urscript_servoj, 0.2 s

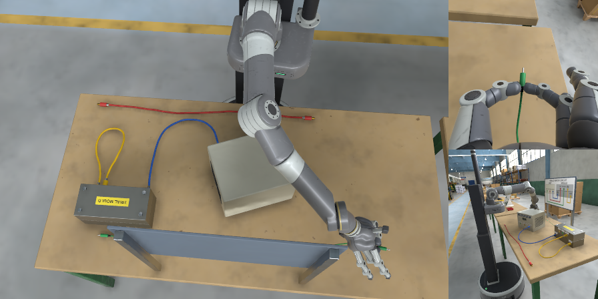R joints -3 81 49 69 -25 24 16, 663 522 936, 9 69 -72, 99 -2 10, 4, tips 0 -16 158, 30 93 176, 0 11 161, -30 96 175. Torso joints 920. Base. Camera 1023 94 2408, -39 -10 -91, -19 98 -3
servoj([-0.0586, 1.4215, 0.8606, 1.2041, -0.4301, 0.4218, 0.2875])
rq_move(248)
set_thumb([0.000, -0.016, 0.158])
set_index([0.030, 0.093, 0.176])
set_middle([0.000, 0.011, 0.161])
set_ring([-0.030, 0.096, 0.175])
set_torso([0.920])
set_base([0.000, 0.000, 0.0000])

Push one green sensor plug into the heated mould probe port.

servoj([0.0123, 1.2810, 0.8261, 1.4096, -0.3492, 0.2926, 0.4492])
rq_move(255)
set_thumb([0.000, -0.005, 0.152])
set_index([0.030, 0.094, 0.176])
set_middle([0.000, -0.005, 0.151])
set_ring([-0.030, 0.094, 0.176])
set_base([0.000, 0.000, -0.0003])
